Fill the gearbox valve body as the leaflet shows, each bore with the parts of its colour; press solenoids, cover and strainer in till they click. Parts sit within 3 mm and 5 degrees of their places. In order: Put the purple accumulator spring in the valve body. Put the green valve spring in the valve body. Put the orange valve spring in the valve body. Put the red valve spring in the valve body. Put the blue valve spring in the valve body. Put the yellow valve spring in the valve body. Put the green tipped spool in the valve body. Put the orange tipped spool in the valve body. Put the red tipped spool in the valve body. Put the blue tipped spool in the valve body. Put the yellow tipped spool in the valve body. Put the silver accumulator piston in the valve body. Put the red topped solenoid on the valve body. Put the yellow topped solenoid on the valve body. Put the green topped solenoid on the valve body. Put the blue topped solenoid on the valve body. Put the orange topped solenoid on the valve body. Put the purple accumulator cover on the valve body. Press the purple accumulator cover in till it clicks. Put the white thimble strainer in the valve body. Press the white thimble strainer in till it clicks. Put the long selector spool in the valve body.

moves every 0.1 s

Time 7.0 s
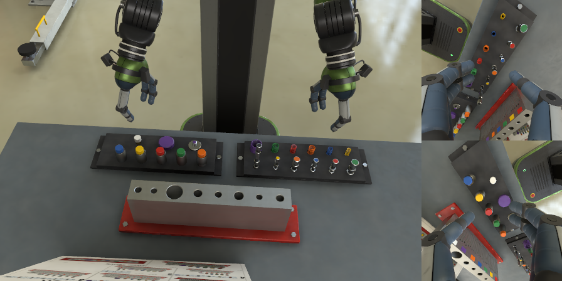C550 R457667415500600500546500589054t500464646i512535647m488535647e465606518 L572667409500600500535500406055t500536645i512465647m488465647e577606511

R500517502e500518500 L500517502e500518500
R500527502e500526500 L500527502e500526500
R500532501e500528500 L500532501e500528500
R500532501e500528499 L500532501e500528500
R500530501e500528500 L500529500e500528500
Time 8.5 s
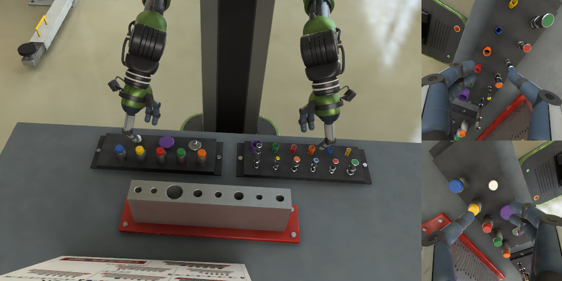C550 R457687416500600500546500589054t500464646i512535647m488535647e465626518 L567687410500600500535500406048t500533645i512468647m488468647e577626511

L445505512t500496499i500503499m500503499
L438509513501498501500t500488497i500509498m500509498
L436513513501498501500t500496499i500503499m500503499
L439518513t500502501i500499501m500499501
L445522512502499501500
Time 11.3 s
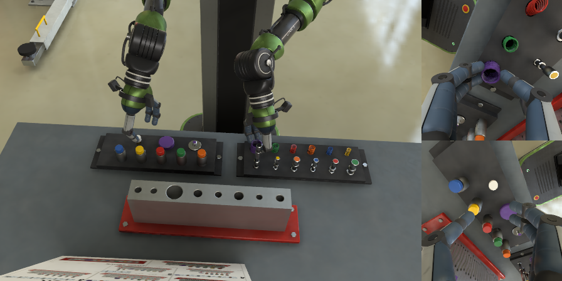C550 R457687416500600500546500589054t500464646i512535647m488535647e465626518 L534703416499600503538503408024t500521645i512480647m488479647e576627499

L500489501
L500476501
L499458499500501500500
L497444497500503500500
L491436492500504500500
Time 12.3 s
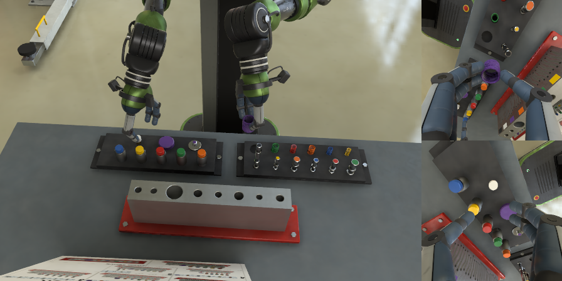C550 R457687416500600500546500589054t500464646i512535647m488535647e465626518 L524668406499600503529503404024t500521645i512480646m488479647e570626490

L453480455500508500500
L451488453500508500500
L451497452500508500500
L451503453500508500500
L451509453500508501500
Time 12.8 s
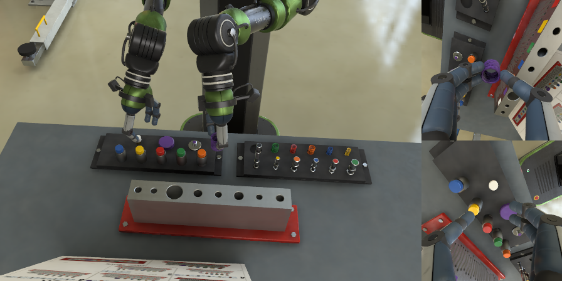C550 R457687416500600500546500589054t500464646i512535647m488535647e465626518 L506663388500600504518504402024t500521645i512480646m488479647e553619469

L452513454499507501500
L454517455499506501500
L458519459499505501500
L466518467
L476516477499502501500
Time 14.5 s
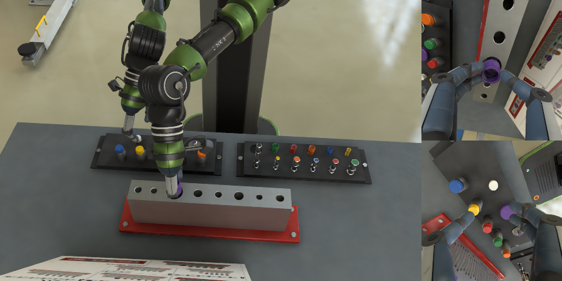C550 R457687416500600500546500589054t500464646i512535647m488535647e465626518 L482673364500600503508503400024t500521645i512480646m488479647e533599446

L502500500
L502501500500500499500
L502504500
L501507501
L501510501
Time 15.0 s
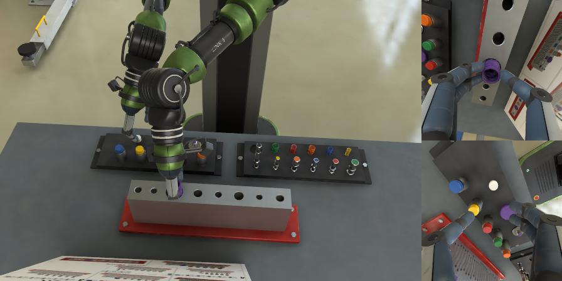C550 R457687416500600500546500589054t500464646i512535647m488535647e465626518 L482675364501600504508503400024t500521645i512480646m488479647e533598445

L501510501
L501507501
hold
hold
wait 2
L502500501t500499500i500501500m500502499
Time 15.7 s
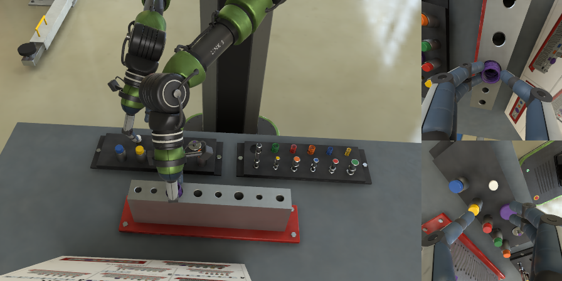C550 R457687416500600500546500589054t500464646i512535647m488535647e465626518 L482678364501600503508503400024t500521645i512480646m488479647e532597444

Lt500501500i500501500m500501500
L501500501t500502500i500498500m500498500
Lt500503500i500497500m500497500
Lt500503500i500495500m500495500
Lt500507500i500492500m500493500
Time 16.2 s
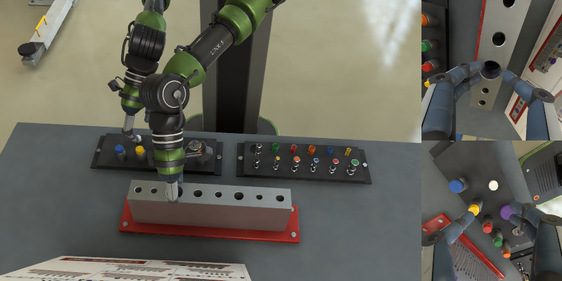C550 R457687416500600500546500589054t500464646i512535647m488535647e465626518 L482678364501600503508503400030t500524645i512478647m488477647e532597444

Lm500494500
hold
Lt500502500
L503496502t500495500i500505500m500506500
L507490505t500495500i500505500m500505500
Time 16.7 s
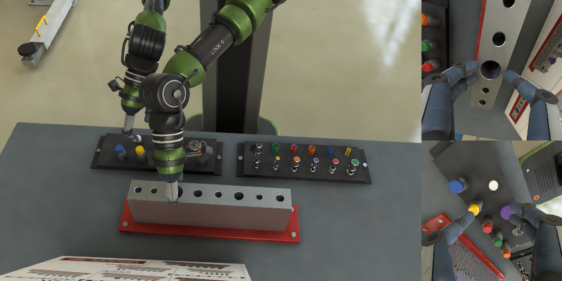C550 R457687416500600500546500589054t500464646i512535647m488535647e465626518 L482678364501600503508503400037t500528645i512473647m488473647e532597444

L516486512i500505500m500506500
L531486523500498500500i500502500m500502500
L544490534500497500500t500496499i500503499m500503499
L553494540501496500500t500499500i500501500m500501500
L555497542501495501500t500497499i500503499m500503499
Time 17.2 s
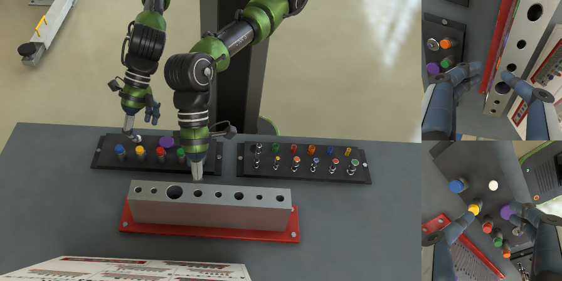C550 R457687416500600500546500589054t500464646i512535647m488535647e465626518 L496673375500600503511503401029t500523645i512477646m488478646e544612458

L555499542501494500500t500500501i500500501m500501500
L555501542501494500500m500499500
L555504542501494500500t500501501
L555506542501493500500m500499500
L554509542500493500500
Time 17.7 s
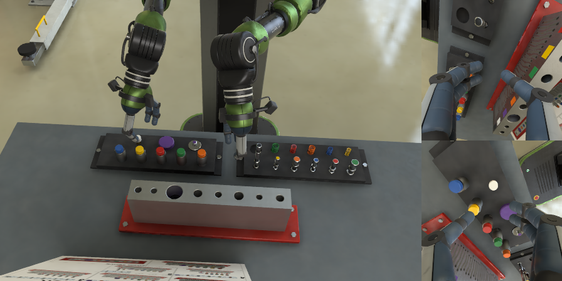C550 R457687416500600500546500589054t500464646i512535647m488535647e465626518 L518675392499600504520504402029t500523646i512477647m488478646e561623477

L553512541500493500500
L552517540501494500500
L551522539501494500500
L548529537501494499500
L542536533500495499500
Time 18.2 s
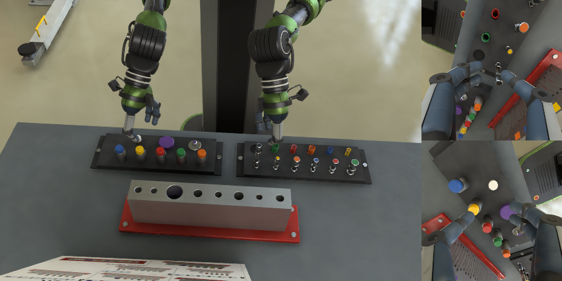C550 R457687416500600500546500589054t500464646i512535647m488535647e465626518 L539683408498600504529505404029t500523646i512477647m488478646e575627497

L534543526500496499500
L524544519500497500500
L514539511
L506528505
L502516502500499500500
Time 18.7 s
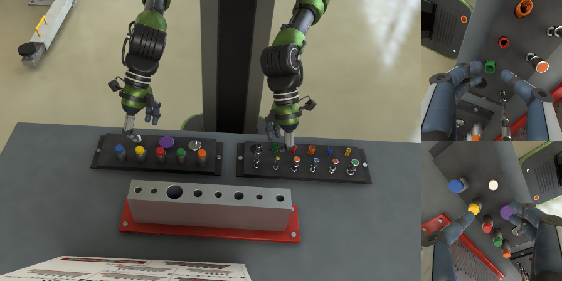C550 R457687416500600500546500589054t500464646i512535647m488535647e465626518 L547698414498600505532505405029t500523646i512477647m488478646e579626505

hold
hold
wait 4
L499499501
hold
hold
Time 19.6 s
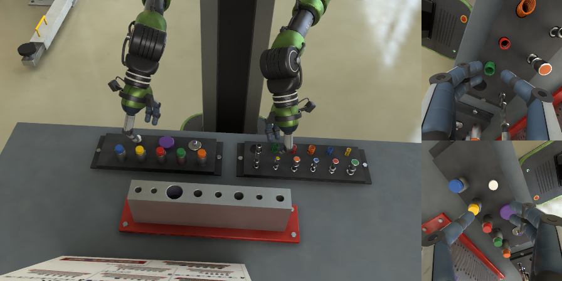C550 R457687416500600500546500589054t500464646i512535647m488535647e465626518 L547700414498600505533505406029t500523646i512477647m488478646e579626505

hold
hold
L500505502t500495500i500506500m500504501
L500509503
L500512502t500494500i500506500m500505500
L500510502t500494500i500506500m500506500
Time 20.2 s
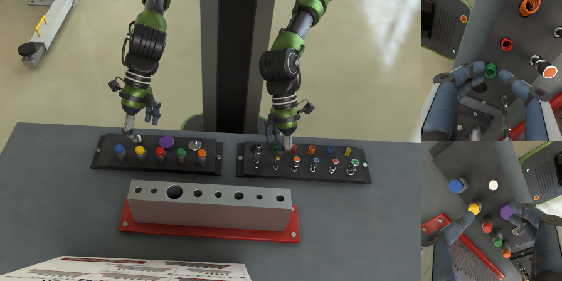C550 R457687416500600500546500589054t500464646i512535647m488535647e465626518 L547702415498600505533505406020t500519646i512482647m488481647e579626505

L500506501t500495500i500506500m500506500
L500503501t500494500i500506500m500506500
Lt500494500i500506500m500506500
Lt500498499i500502499m500502499
Lt500496498i500504498m500504498
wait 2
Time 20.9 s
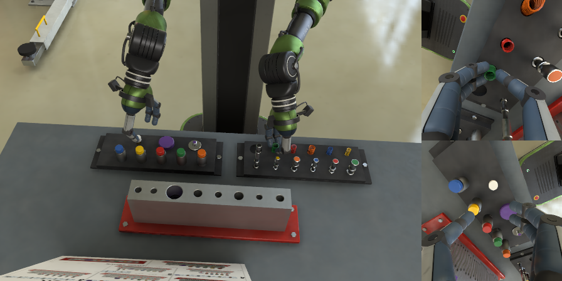C550 R457687416500600500546500589054t500464646i512535647m488535647e465626518 L547704415498600505533505406009t500513646i512488647m488486647e578626504

hold
L500488501
L499475500
L497457496500501500500
L494445490500503500500
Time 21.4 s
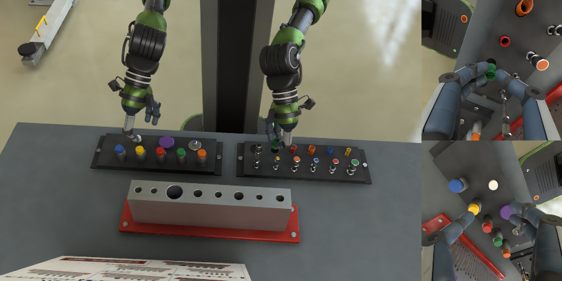C550 R457687416500600500546500589054t500464646i512535647m488535647e465626518 L546695414498600504532505405009t500513646i512488647m488486647e579626505

L487441478500505500500
L481444467500507500500
L475453456500508500500
L471462449500508499500
L468471444500508500500
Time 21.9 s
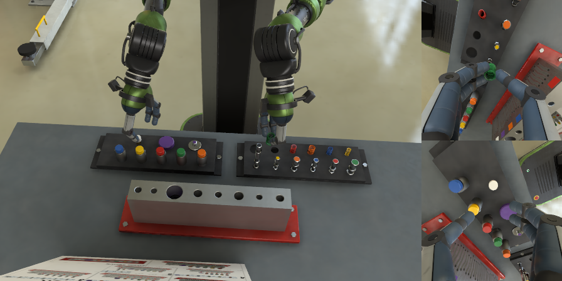C550 R457687416500600500546500589054t500464646i512535647m488535647e465626518 L537675398499600505523505403009t500513646i512488647m488486647e573626492

L467478441500509500500
L466485440500509500500
L466491439500508500500
L466498440499507500500
L468503444499506501500
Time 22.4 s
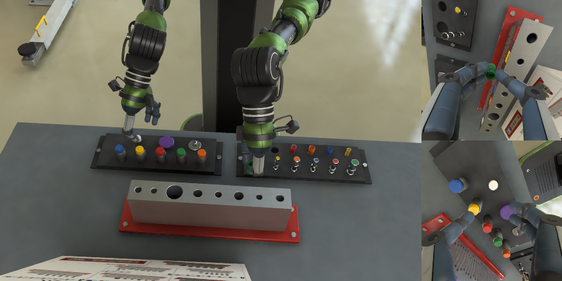C550 R457687416500600500546500589054t500464646i512535647m488535647e465626518 L525671375500600505512505401009t500513646i512488647m488486647e560620467

L475509456499505501500
L483511470
L492510485
L497505494
L500501499499500500500
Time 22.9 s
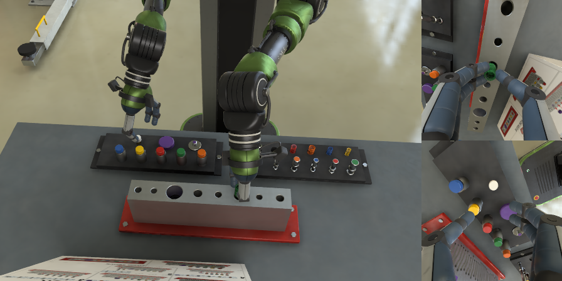C550 R457687416500600500546500589054t500464646i512535647m488535647e465626518 L518674362499600505508505400009t500513646i512488647m488486647e554613454

hold
hold
hold
L501501501
L501503501
L501505501
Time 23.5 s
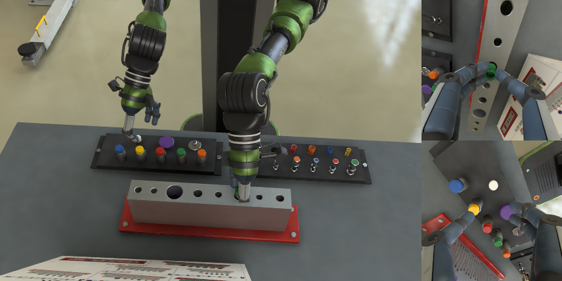C550 R457687416500600500546500589054t500464646i512535647m488535647e465626518 L518675362500600505508505400009t500513646i512488647m488486647e554613454

L501507501
L501508501
L501508501
hold
hold
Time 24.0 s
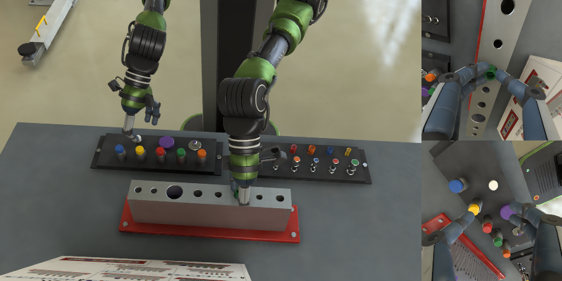C550 R457687416500600500546500589054t500464646i512535647m488535647e465626518 L518678362500600505508505400009t500513646i512488647m488486647e554613454

L500500501
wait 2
L500500501t500498499i500502499m500501499
L501501501t500500499i500501500m500501500
Lt500502500i500498500m500499500
Lt500503500i500497500m500497500
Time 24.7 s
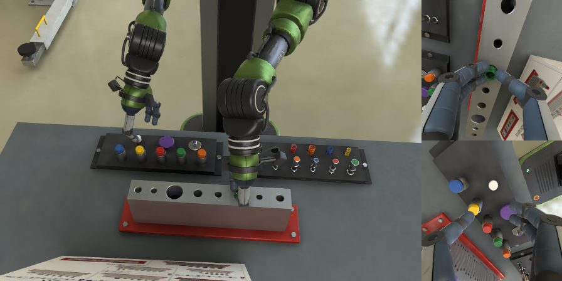C550 R457687416500600500546500589054t500464646i512535647m488535647e465626518 L518679361500600505508505400011t500515645i512487647m488486647e554613454

Lt500504500i500496500m500496500
Lt500507500i500491500m500492500
Lm500494500
hold
Lt500502500i500498500
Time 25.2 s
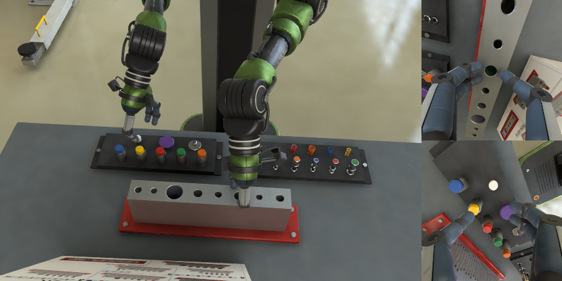C550 R457687416500600500546500589054t500464646i512535647m488535647e465626518 L518679362500600505508505400026t500522646i512479647m488479647e554613454

L501497501m500501500
L503490504i500501500m500501500
L510484510500499500500
L524485523500497500500t500499500
L537491535500496500500
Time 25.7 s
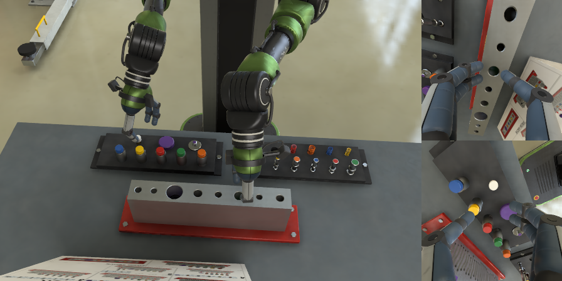C550 R457687416500600500546500589054t500464646i512535647m488535647e465626518 L519676363500600505508505400027t500523646i512479647m488479647e556615458

L546499544500494500500
L549504547500493500500
L550508547501492500500
L549511546501492500500
L548514545501491500500
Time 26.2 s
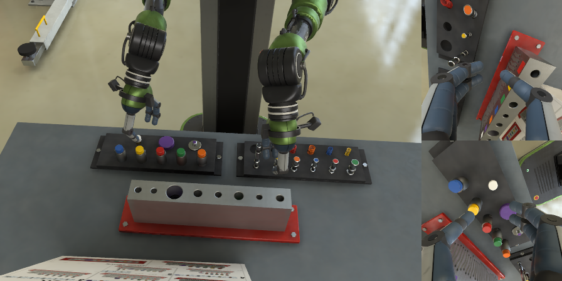C550 R457687416500600500546500589054t500464646i512535647m488535647e465626518 L540676383499600504519505402026t500522646i512479647m488479647e568624478

L548516545500491500500
L548518545500491499500
L547521545500492499500
L546524544501492499500
L544528542501492500500
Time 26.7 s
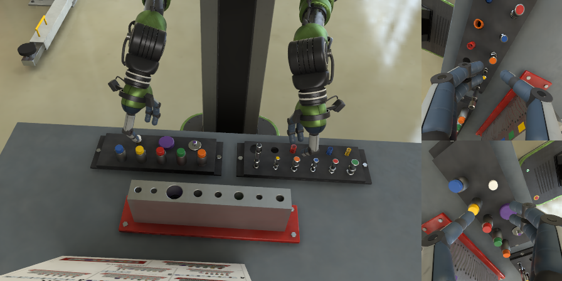C550 R457687416500600500546500589054t500464646i512535647m488535647e465626518 L559684401498600504531505405026t500522646i512479647m488479647e576627499

L539533538500493500500
L532536531500495500500
L521534521500497499500
L511527512500498499500
L504516505
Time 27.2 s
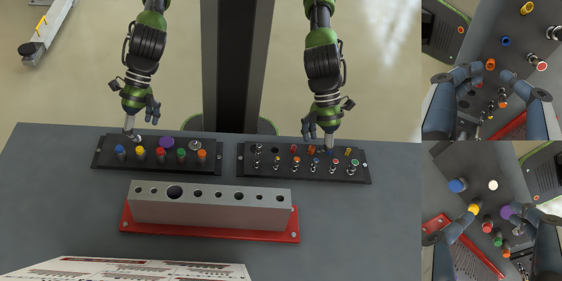C550 R457687416500600500546500589054t500464646i512535647m488535647e465626518 L571697413498600505537505407026t500522646i512479647m488479647e577626511

hold
hold
L500500501
hold
Lt500498500i500503500m500502500
L500503501t500495500i500506500m500506500
